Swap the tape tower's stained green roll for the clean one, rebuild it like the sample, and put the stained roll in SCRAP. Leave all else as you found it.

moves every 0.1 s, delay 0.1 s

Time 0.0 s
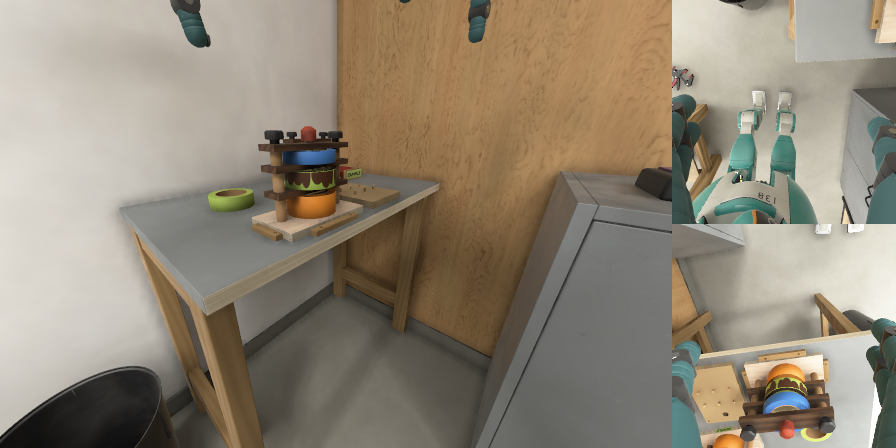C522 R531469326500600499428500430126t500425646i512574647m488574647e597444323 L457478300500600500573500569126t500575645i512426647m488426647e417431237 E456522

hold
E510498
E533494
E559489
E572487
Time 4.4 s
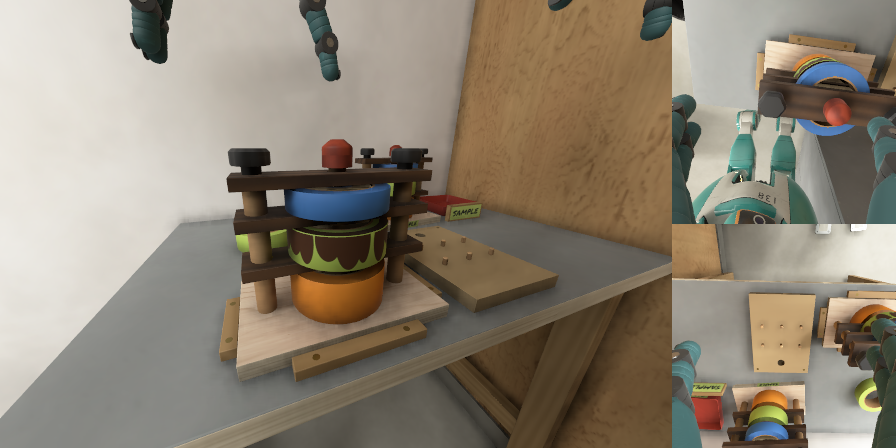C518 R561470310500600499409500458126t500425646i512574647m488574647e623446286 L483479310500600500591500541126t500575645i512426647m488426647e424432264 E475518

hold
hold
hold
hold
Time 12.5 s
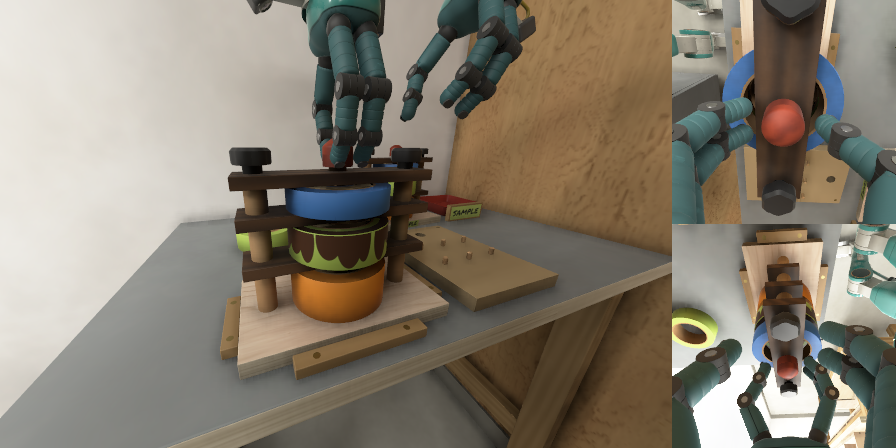C518 R527487321464592485536499407057t500460646i512534647m488534647e615441295 L502500312499600499466501594048t500533646i512468646m488468646e441433269 E475518

R491515496t500519495i500483496m500483496
R492514497t500504499i500497499m500497499
R494513498500500501500t500500501i500504501m500504501
R495511498
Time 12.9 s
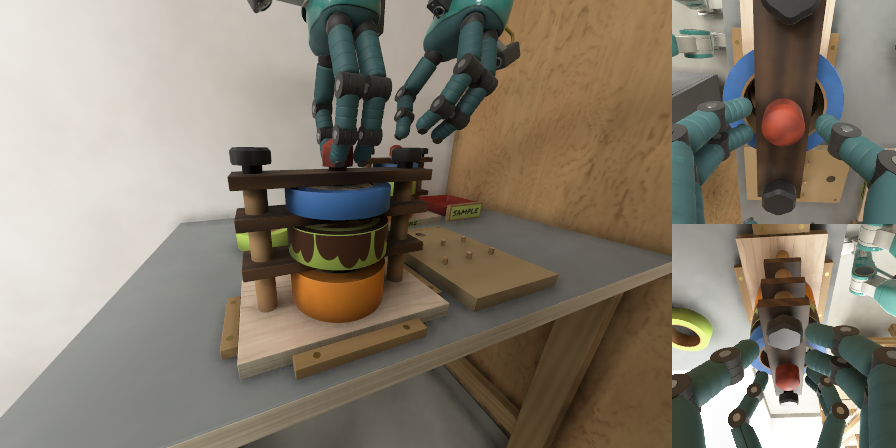C518 R523494320463592486536500407037t500471644i512525645m488525645e614442297 L502499312499600499466500594048t500533646i512468646m488468646e441433269 E475518

R496510498t500497501
R497508499
R498506499
R498504499
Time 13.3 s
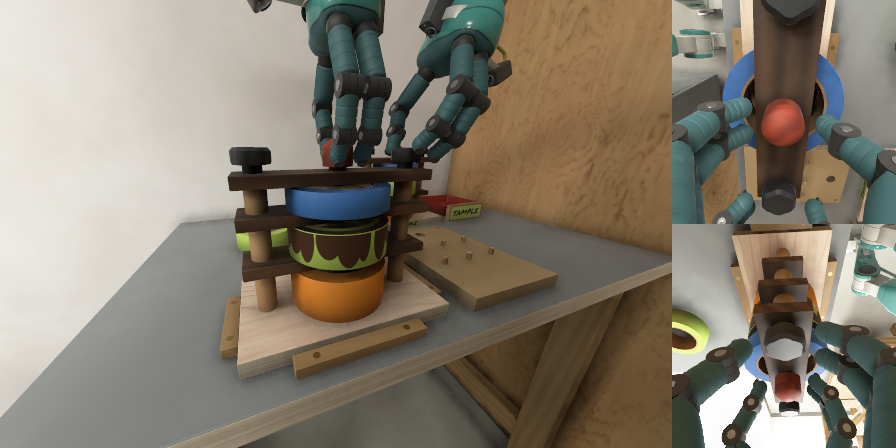C518 R522498319462591486536500407048t500467645i512532647m488532647e613443298 L502499312499600499466500594048t500533646i512468646m488468646e441433269 E475518

hold
R500501500
hold
hold
hold
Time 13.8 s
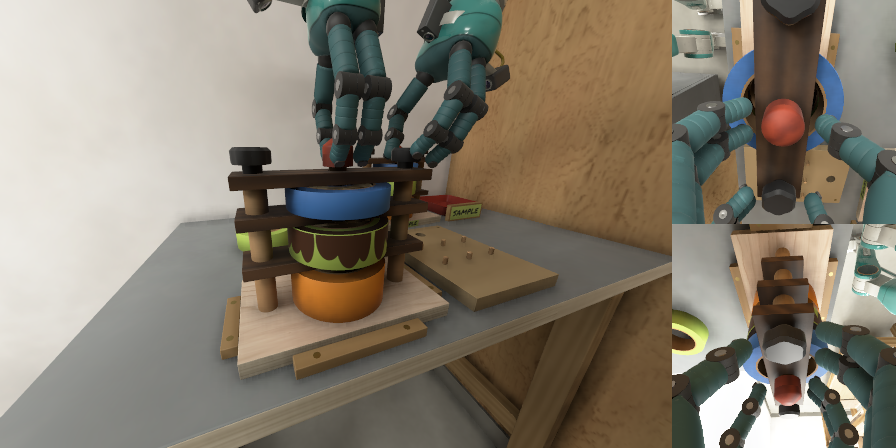C518 R521499319462591486536500407048t500467645i512532647m488532647e613443299 L502499312499600499466500594048t500533646i512468646m488468646e441433269 E475518

Rt500508500i500491500m500491500 L500500500500500499500t500495500i500505500m500505500
R499500500t500512500i500488500m500488500 L499500500
Rt500512500i500488500m500488500 Lt500495500
Rt500512500i500487500m500487500 Lt500495500i500505500m500505500
Rt500506498i500495498m500495498 Lt500495500i500505500m500505500
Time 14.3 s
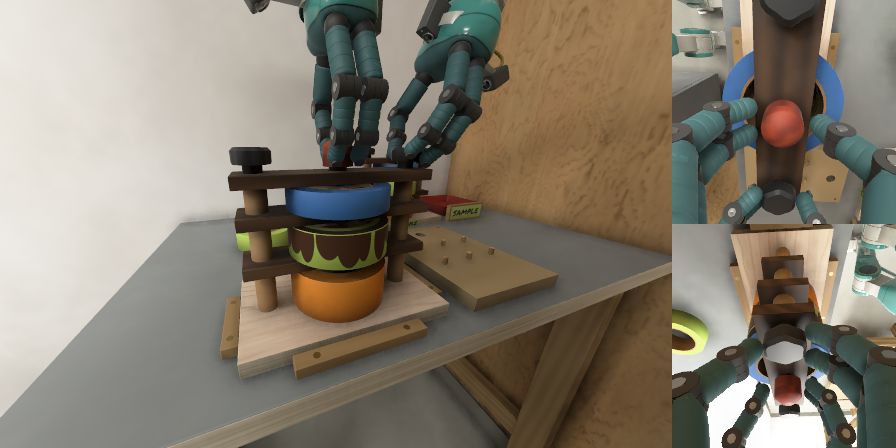C518 R521499319462591486536500407029t500476646i512522647m488522647e613443299 L501499312500600499466501594039t500529646i512472646m488472646e440433269 E475518

Rt500522490i500484493m500483493 Lt500495500
Rt500536479i500474487m500472486 Lt500495500i500504500m500504500
Rt500539476i500471485m500469484 Lt500495500i500504500m500504500
Rt500539476i500469485m500467484 Lt500497500i500504500m500504500
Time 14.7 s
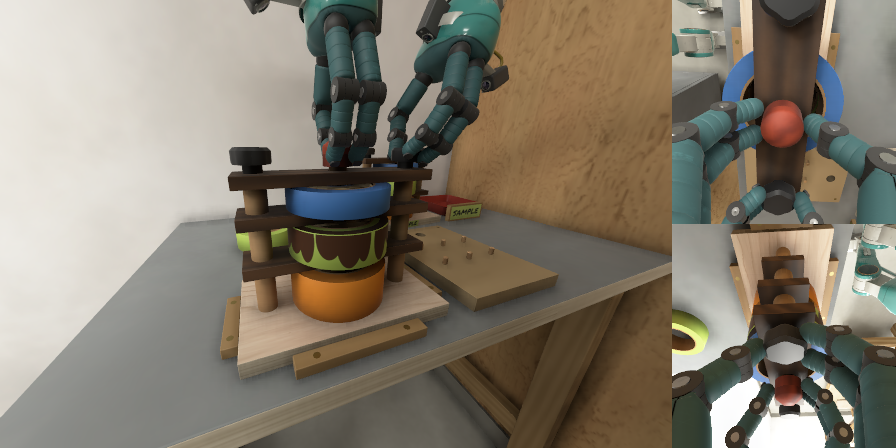C518 R521499319462591486536500407025t500479645i512520646m488521647e613443299 L501499312500600499466501594029t500523646i512477646m488477646e440433269 E475518

Lt500500499i500504500m500499500
Lt500491497i500505499m500505499
Lt500475489i500516494m500517494
R500501500500500500500 Lt500463480i500526488m500528488
